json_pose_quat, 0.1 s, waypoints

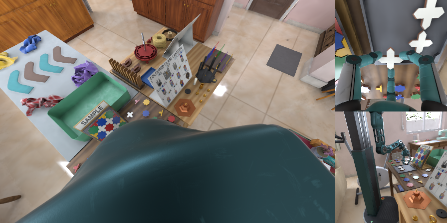R 274 230 54, 0 1 -100, -100 3 0, 48, tips 0 -33 152, 27 15 151, -28 16 152. Base. Camera 84 -25 850, 37 -16 -91, -40 -92 0
{"arm": {"position": [0.274, 0.230, 0.054], "rotation": [0.001, -0.695, 0.719, 0.003], "gripper": 0.048, "thumb": [0.000, -0.033, 0.152], "index": [0.027, 0.015, 0.151], "middle": [-0.028, 0.016, 0.152]}, "base": [0.000, 0.000, 0.000]}

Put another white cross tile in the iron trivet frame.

{"arm": {"position": [0.274, 0.207, 0.051], "rotation": [0.001, -0.704, 0.710, 0.002], "gripper": 0.033, "thumb": [0.000, -0.024, 0.149], "index": [0.015, 0.009, 0.147], "middle": [-0.016, 0.010, 0.148]}}
